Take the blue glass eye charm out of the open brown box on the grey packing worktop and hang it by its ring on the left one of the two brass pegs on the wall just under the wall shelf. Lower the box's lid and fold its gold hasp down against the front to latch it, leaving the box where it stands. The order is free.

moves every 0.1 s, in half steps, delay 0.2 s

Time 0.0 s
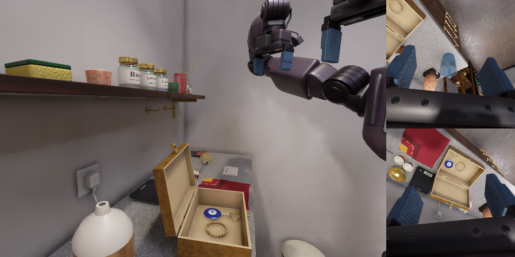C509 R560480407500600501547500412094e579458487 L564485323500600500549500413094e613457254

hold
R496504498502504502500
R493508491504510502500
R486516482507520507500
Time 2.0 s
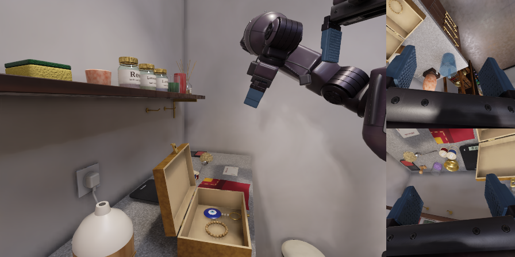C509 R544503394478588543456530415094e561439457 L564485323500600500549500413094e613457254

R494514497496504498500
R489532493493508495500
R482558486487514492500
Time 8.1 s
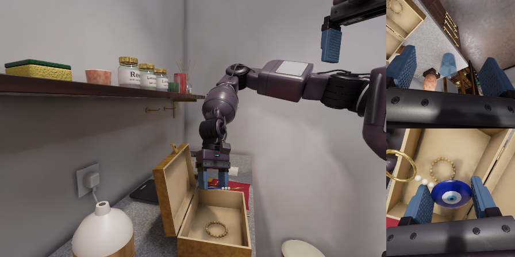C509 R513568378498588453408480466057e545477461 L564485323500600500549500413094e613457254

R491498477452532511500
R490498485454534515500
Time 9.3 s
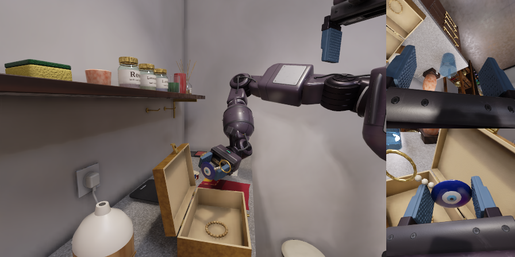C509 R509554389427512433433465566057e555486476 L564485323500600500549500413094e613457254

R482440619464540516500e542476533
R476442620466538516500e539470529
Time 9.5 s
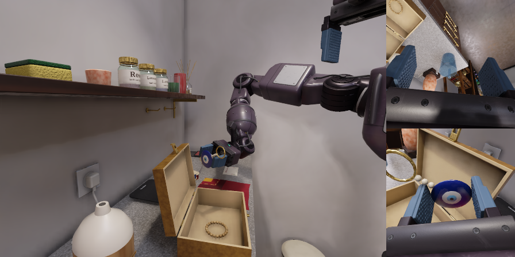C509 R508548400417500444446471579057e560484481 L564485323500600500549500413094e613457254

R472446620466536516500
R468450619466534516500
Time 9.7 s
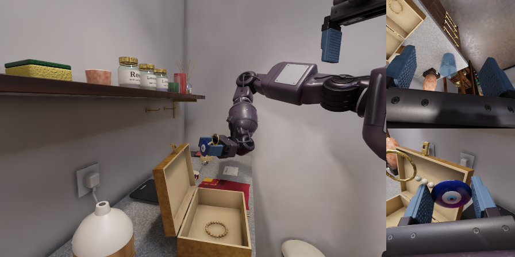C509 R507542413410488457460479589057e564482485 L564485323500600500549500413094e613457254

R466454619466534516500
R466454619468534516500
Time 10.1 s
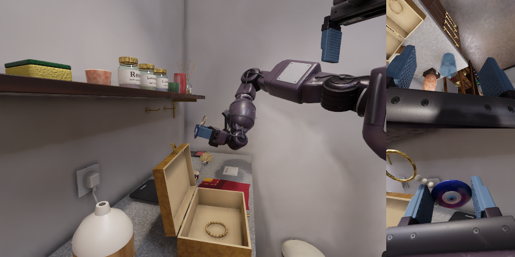C509 R500531438406471485485499599057e572477489 L564485323500600500549500413094e613457254

R471464607470530519500
R478474584476522513500
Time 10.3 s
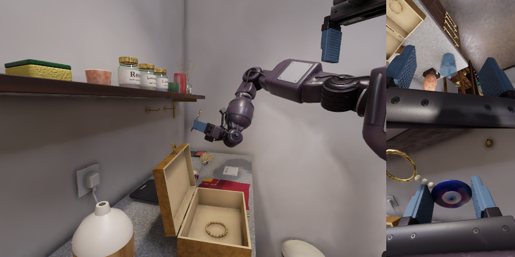C509 R497526451407463501497510599057e574476490 L564485323500600500549500413094e613457254

R484482554483516510500
R491492525
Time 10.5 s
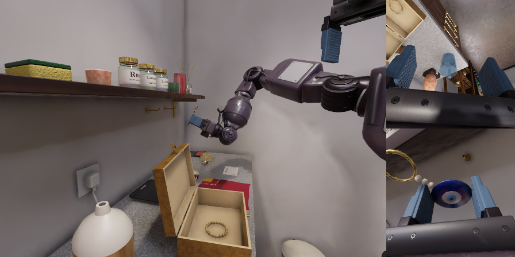C509 R494523462410458514506521598057e575475491 L564485323500600500549500413094e613457254

R497498508
hold
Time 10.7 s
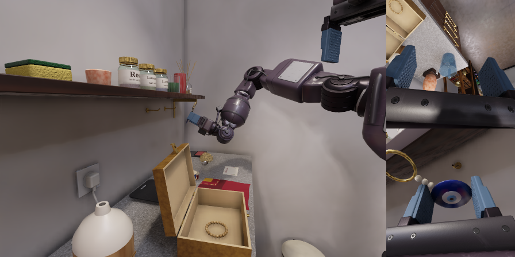C509 R493521466412456520509526596057e576475491 L564485323500600500549500413094e613457254

hold
R488504503495500495500
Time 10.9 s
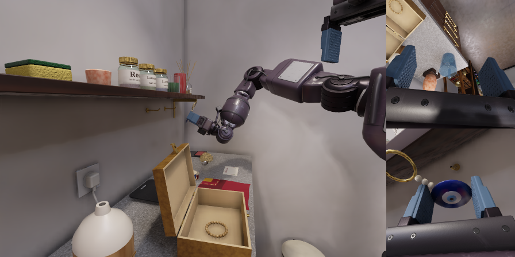C509 R493521467412456521510526596057e576475491 L564485323500600500549500413094e613457254

R471510505489500491500
R446520510480500486500
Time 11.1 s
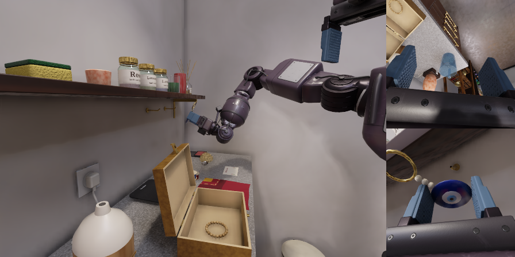C509 R493521467412457521510526596057e576475491 L564485323500600500549500413094e613457254

R430526514472498479500
R418528517467498474500
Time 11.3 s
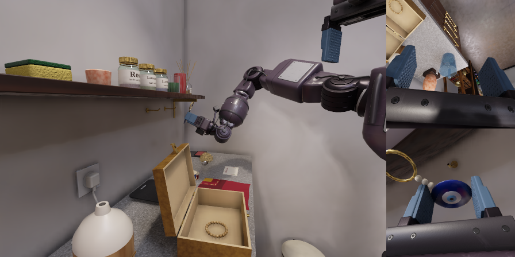C509 R489523468411461523511531594057e575475491 L564485323500600500549500413094e613457254

R415526518465500474500
R418522517465500476500e474502481
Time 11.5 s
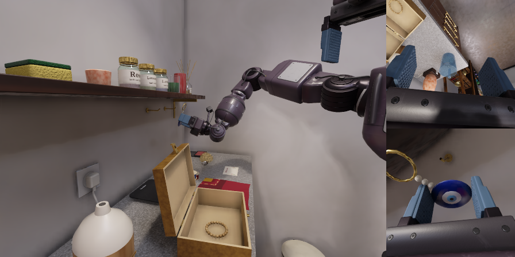C509 R480526469408472526513540591057e573476490 L564485323500600500549500413094e613457254

R422518513467500476500
R433514508470500478500
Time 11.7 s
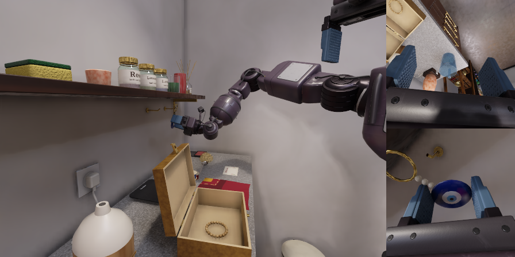C509 R472528471406483529518550585057e571477488 L564485323500600500549500413094e613457254

R445512508476500483500
R455512507483500488500
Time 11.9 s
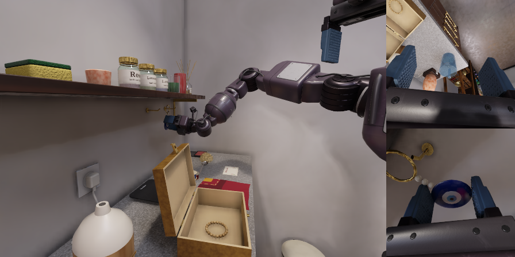C509 R463530473405495531522558578057e568477486 L564485323500600500549500413094e613457254

R463512506487500490500
R473514503491500493500
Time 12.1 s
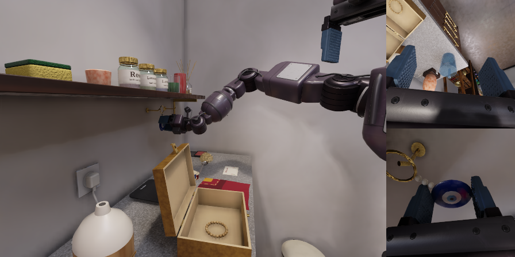C509 R458531474405502531525563573057e566478485 L564485323500600500549500413094e613457254

R482514502495500495500
R492512501
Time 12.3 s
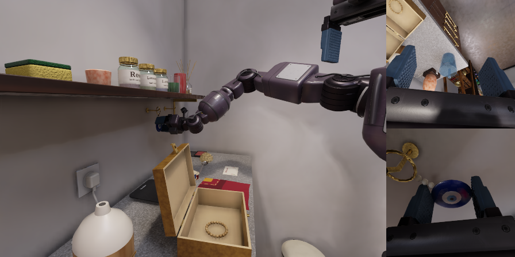C509 R454533474405507531527565571057e564479483 L564485323500600500549500413094e613457254

R496510502498502498500
hold
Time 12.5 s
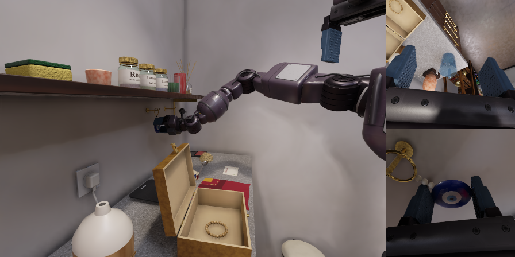C509 R453534474405508530528566570057e563479482 L564485323500600500549500413094e613457254

hold
hold
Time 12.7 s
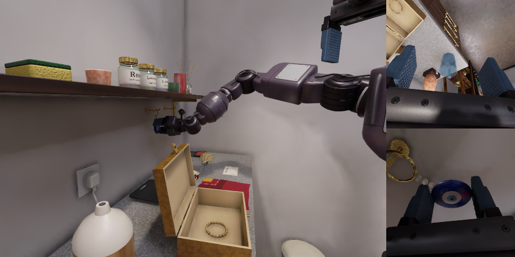C509 R452535474405509531529566569057e562480482 L564485323500600500549500413094e613457254

R500498500500500500523
R500500500
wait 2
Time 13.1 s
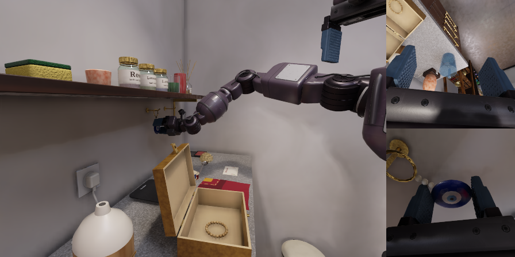C509 R452535474405509531529566569057e562480482 L564485323500600500549500413094e613457254

hold
hold
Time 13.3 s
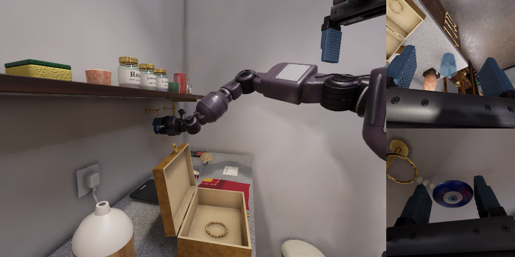C509 R452535474405509531529566569072e562480482 L564485323500600500549500413094e613457254

R504500498
R511498495
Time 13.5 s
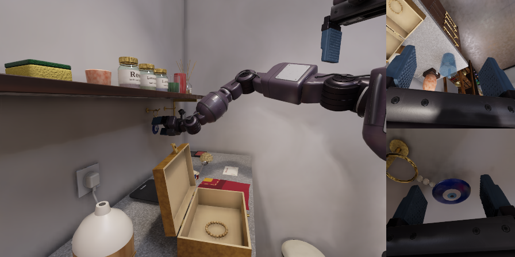C509 R452535474405509531529566569080e562480482 L564485323500600500549500413094e613457254

R526496483496500498500
R544498465489502493500
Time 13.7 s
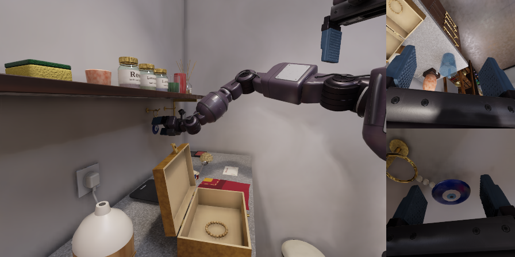C509 R453535474405509531529566569080e562480482 L564485323500600500549500413094e613457254

R559498444481502488500
R565500423476504483500
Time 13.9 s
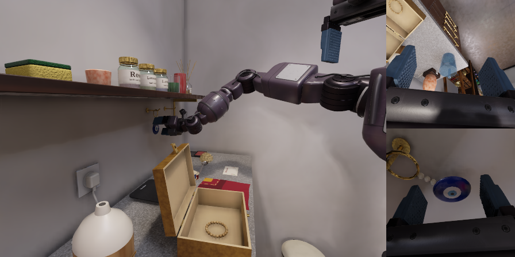C509 R455535473406510531530567568080e563479483 L564485323500600500549500413094e613457254

R567502407470504478500
R566504397467504474500
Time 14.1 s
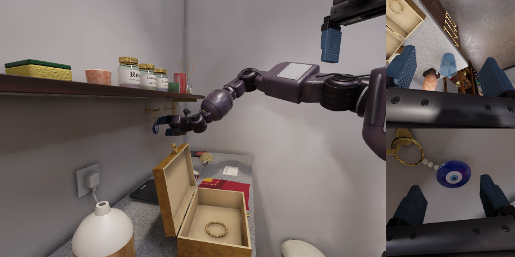C509 R461535467406516531533570564080e566477485 L564485323500600500549500413094e613457254

R567502393465504474500
R567502389465504474500
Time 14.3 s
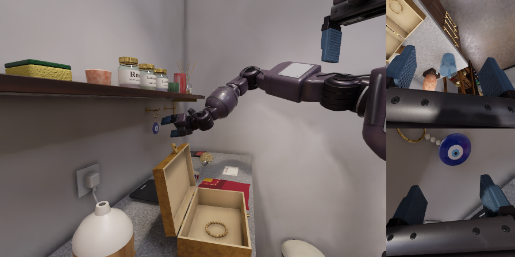C509 R468535458408526530539573556080e568475486 L564485323500600500549500413094e613457254

R566500385465504472500
R562498382463504472500e478490479
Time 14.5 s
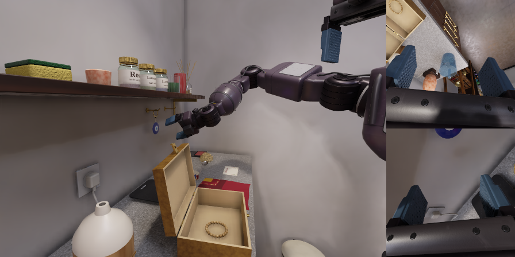C509 R475535447412538528547576546080e569474486 L564485323500600500549500413094e613457254

R556498382463504472500e469490470
R546496379465506472500
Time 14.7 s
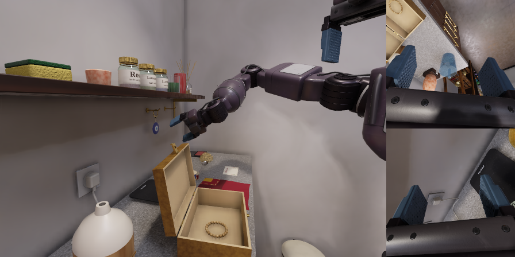C509 R482535435417550524555576535080e568473485 L564485323500600500549500413094e613457254

R533496375467506472500
R517496371467508474500
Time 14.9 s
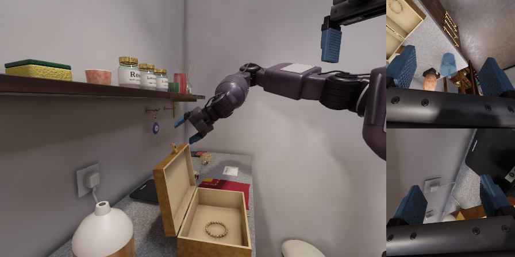C509 R488535423422561517563574524080e565472482 L564485323500600500549500413094e613457254

R502498375469510476500
R492498378470510478500e440504425
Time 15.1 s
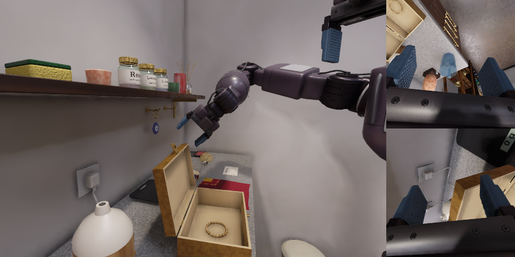C509 R492534410429570511571569514080e559472477 L564485323500600500549500413094e613457254

R485498384472510481500
R481498389476512483500
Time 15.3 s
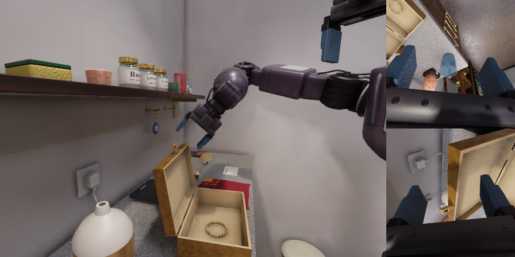C509 R493534397436577505577564503080e553473470 L564485323500600500549500413094e613457254

R482500409482510486500
R487500436487508490500
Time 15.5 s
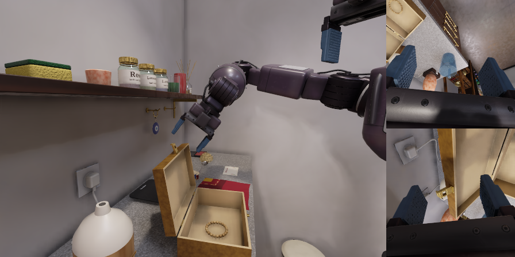C509 R491534384442581499581558494080e547473462 L564485323500600500549500413094e613457254

R494500465491504495500
R498500486
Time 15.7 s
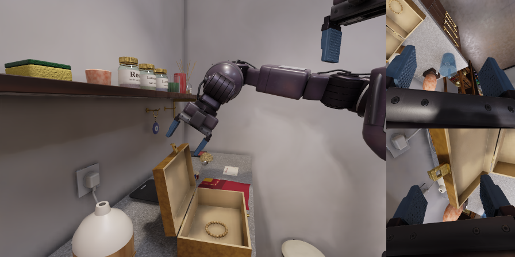C509 R489534374446584496584553486080e542475455 L564485323500600500549500413094e613457254

R498500498
hold
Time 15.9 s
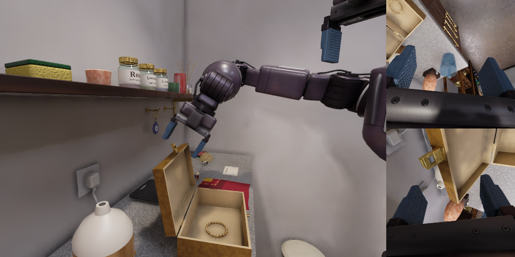C509 R488534369448585494585550483080e540476451 L564485323500600500549500413094e613457254

hold
R494508499500500500469
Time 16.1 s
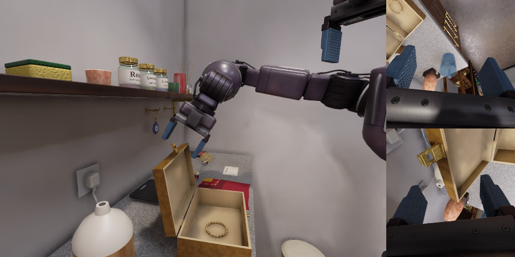C509 R488534369448585493585550483080e540476451 L564485323500600500549500413094e613457254

R486520496
R473538491502500498500
R465552486
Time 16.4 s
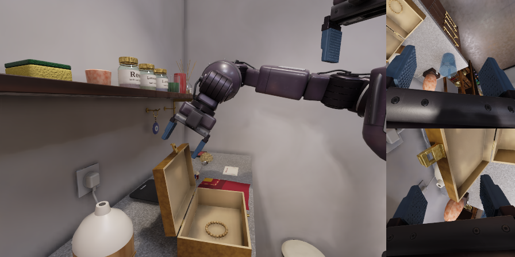C509 R488534369448585493585550483080e540476451 L564485323500600500549500413094e613457254

R465554486502502498500
R471548491502502500500
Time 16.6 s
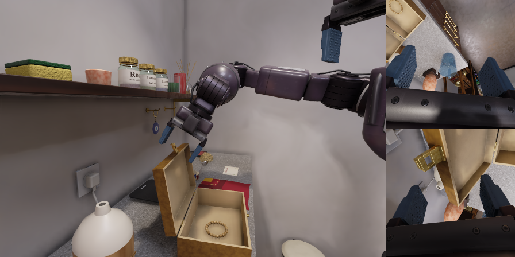C509 R485538368449586494585550483079e539478449 L564485323500600500549500413094e613457254

R485532492504502502500e491510477
R503518494506502503500
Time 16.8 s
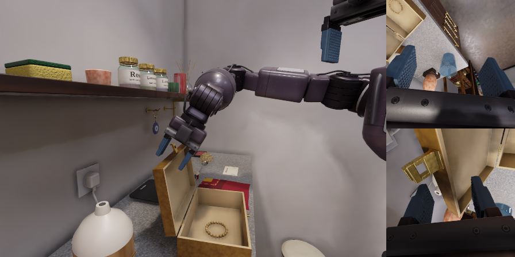C509 R481544367449586495585549483051e537482445 L564485323500600500549500413094e613457254

R521504492507504505500
R535496492507504505500
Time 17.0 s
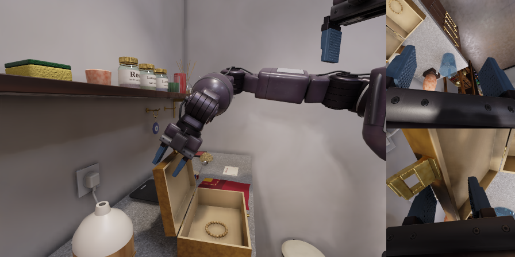C509 R479548366449586496585550483049e536483443 L564485323500600500549500413094e613457254

R545492491507504507500
R552494490509504509500
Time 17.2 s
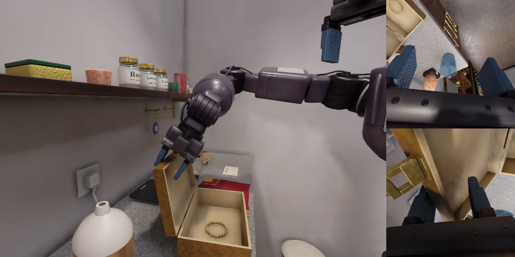C509 R481549365448585499584552483050e535483442 L564485323500600500549500413094e613457254

R560498489509504509500
R564502487509504509500
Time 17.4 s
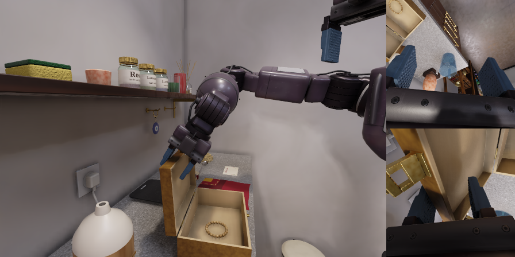C509 R485548364446584502582554483050e535482441 L564485323500600500549500413094e613457254

R566508486507504511500
R566512486507504511500
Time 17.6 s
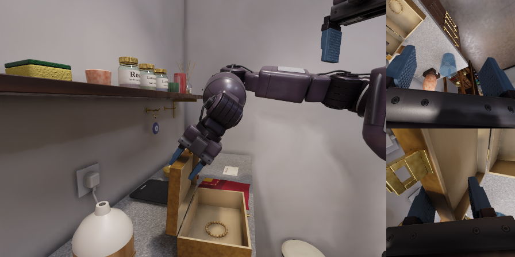C509 R491547363443582506580558484050e535482440 L564485323500600500549500413094e613457254

R566518488507502511500
R564524487507502513500
